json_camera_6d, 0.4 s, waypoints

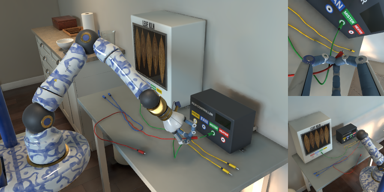R 190 171 1121, 68 64 37, 43 7 -90, 1, tips 0 -9 133, 5 3 130, -8 6 133. Base. Camera 758, -5 -89 -46
{"arm": {"position": [0.190, 0.171, 1.121], "rotation": [0.602, -0.766, 0.228, 0.427, 0.067, -0.902], "gripper": 0.001, "thumb": [0.000, -0.009, 0.133], "index": [0.005, 0.003, 0.130], "middle": [-0.008, 0.006, 0.133]}, "base": [0.000, 0.000, 0.000]}

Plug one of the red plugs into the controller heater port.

{"arm": {"position": [0.263, 0.185, 1.123], "rotation": [0.361, -0.855, 0.371, 0.676, -0.035, -0.737], "gripper": 0.000, "thumb": [0.000, 0.000, 0.126], "index": [-0.004, -0.002, 0.123], "middle": [0.004, -0.002, 0.123]}, "base": [0.000, 0.000, 0.000]}
